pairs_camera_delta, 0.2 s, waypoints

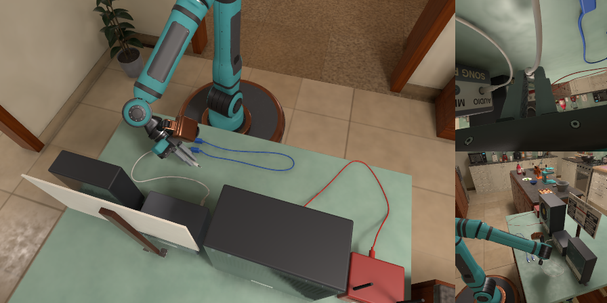R -119 29 934, 68 65 34, 52 -75 41, 10. Camera 881, -4 -51 -86

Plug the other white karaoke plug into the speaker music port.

position x=+31 y=+9 z=-21 rotation rx=+0.9 ry=+5.3 rz=+10.8 grip=-10
